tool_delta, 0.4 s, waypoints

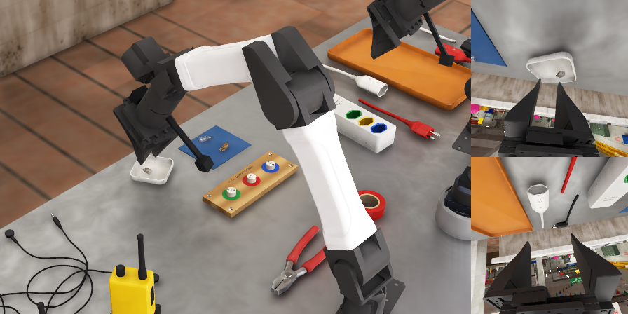R 336 811 1454, -59 73 35, -54 -4 -84, 75. L -136 896 1170, -38 84 39, -71 1 -71, 32. Camera 1777, 2 61 79, 100 -3 0

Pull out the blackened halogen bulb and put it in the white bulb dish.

L487500467500502500543
